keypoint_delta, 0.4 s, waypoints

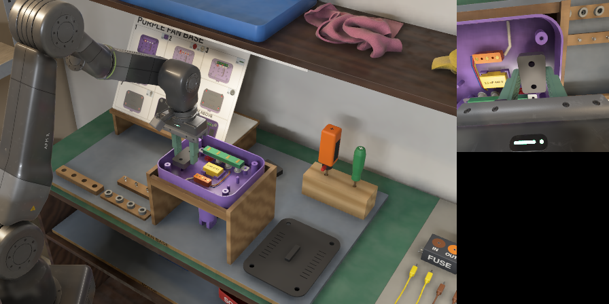R -115 916 1185, 0 100 0, -82 0 57, 39. Camera 1908, 0 61 79, 100 1 0

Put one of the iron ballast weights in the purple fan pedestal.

R501510501491501506509501493
